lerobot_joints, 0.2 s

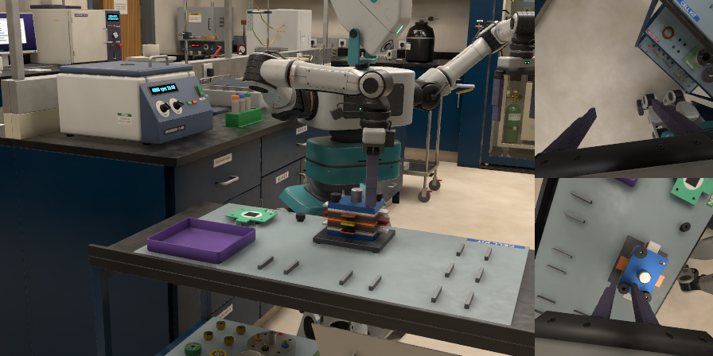R joints 116 37 -115 78 -68 87 158, 541 -253 125, 0 0 -100, -84 54 0, 33. L joints -1 124 25 110 130 -96 30, 336 355 256, 0 0 -100, 0 -100 0, 128. Torso joints 263. Base. Camera 1742 -1033 521, -89 39 -24, 40 92 1
{"right_j1.pos": 116.0, "right_j2.pos": 37.0, "right_j3.pos": -114.6, "right_j4.pos": 77.9, "right_j5.pos": -68.3, "right_j6.pos": 86.6, "right_j7.pos": 158.3, "right_grip.pos": 26, "left_j1.pos": -1.3, "left_j2.pos": 124.3, "left_j3.pos": 24.7, "left_j4.pos": 110.0, "left_j5.pos": 130.1, "left_j6.pos": -96.4, "left_j7.pos": 30.5, "left_grip.pos": 100, "t1.pos": 262.7, "forward.pos": 0.0, "left.pos": 0.0, "turn_left.pos": 0.0}

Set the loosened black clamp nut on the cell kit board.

{"right_j1.pos": 116.1, "right_j2.pos": 36.9, "right_j3.pos": -114.5, "right_j4.pos": 77.9, "right_j5.pos": -68.3, "right_j6.pos": 86.7, "right_j7.pos": 158.4, "right_grip.pos": 9, "left_j1.pos": -1.3, "left_j2.pos": 124.3, "left_j3.pos": 24.7, "left_j4.pos": 110.1, "left_j5.pos": 130.1, "left_j6.pos": -96.4, "left_j7.pos": 30.5, "left_grip.pos": 100, "t1.pos": 262.7, "forward.pos": 0.0, "left.pos": 0.0, "turn_left.pos": 0.0}
